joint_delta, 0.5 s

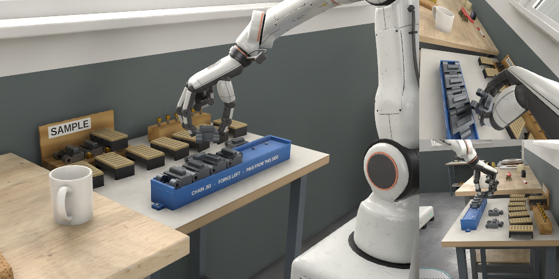R joints 17 6 108 25 62 -99, 591 -23 130, 0 1 -100, 72 69 1, 54, tips 21 28 176, 34 104 178, 9 104 178, -14 61 79, -31 60 72. Torso joints 430. Base. Camera -289 966 538, 63 -71 -32, -75 -67 2

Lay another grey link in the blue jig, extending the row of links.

R541336648423300927486t502526494i499486497m499487496r500500500l501500500 B500500500
